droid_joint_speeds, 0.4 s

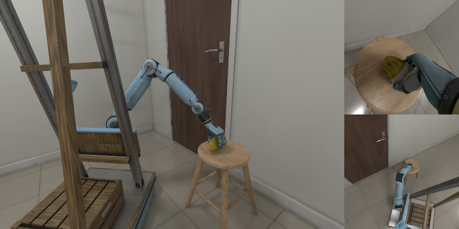R joints 71 33 -28 105 10 13 11, 264 -703 483, -2 5 -100, -36 -93 -5, 53, tips 15 13 124, 21 81 125, 4 80 125, -13 81 122, -28 79 109. Torso joints 127. Camera -654 -622 960, 94 18 -30, 17 -98 -5

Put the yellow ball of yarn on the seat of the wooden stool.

[0.00, 0.00, 0.00, 0.00, 0.00, 0.00, 0.00, 0.43, 0.005, -0.023, 0.003, -0.002, 0.014, 0.001, 0.000, 0.007, 0.001, -0.001, 0.008, 0.001, 0.000, 0.003, 0.000, 0.000]
